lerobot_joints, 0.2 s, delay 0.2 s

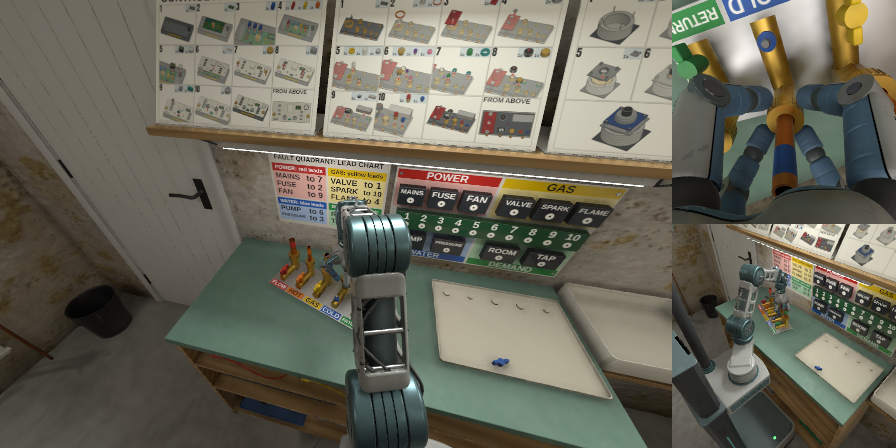R joints -51 35 28 96 0 56 8, 560 248 87, 0 0 -100, 99 15 0, 37, tips 0 -27 156, 29 0 157, 0 29 157, -27 0 157. Torso joints 549. Base. Camera 25 180 735, 78 15 -61, 19 -98 0
{"j1.pos": -51.5, "j2.pos": 34.8, "j3.pos": 27.8, "j4.pos": 95.6, "j5.pos": 0.2, "j6.pos": 56.5, "j7.pos": 8.0, "grip.pos": 23, "thumb_x.pos": 0.0, "thumb_y.pos": -27.2, "thumb_z.pos": 156.1, "index_x.pos": 28.7, "index_y.pos": 0.0, "index_z.pos": 157.2, "middle_x.pos": 0.0, "middle_y.pos": 28.8, "middle_z.pos": 156.8, "ring_x.pos": -27.2, "ring_y.pos": 0.0, "ring_z.pos": 156.8, "t1.pos": 549.4, "forward.pos": 0.0, "left.pos": 0.0, "turn_left.pos": 0.0}

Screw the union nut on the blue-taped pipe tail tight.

{"j1.pos": -50.6, "j2.pos": 33.8, "j3.pos": 27.5, "j4.pos": 96.2, "j5.pos": 0.1, "j6.pos": 56.2, "j7.pos": -14.9, "grip.pos": 20, "thumb_x.pos": 0.0, "thumb_y.pos": -25.4, "thumb_z.pos": 157.2, "index_x.pos": 24.9, "index_y.pos": 0.0, "index_z.pos": 157.2, "middle_x.pos": 0.0, "middle_y.pos": 26.1, "middle_z.pos": 157.3, "ring_x.pos": -24.9, "ring_y.pos": 0.0, "ring_z.pos": 157.3, "t1.pos": 549.4, "forward.pos": 0.0, "left.pos": 0.0, "turn_left.pos": 0.0}
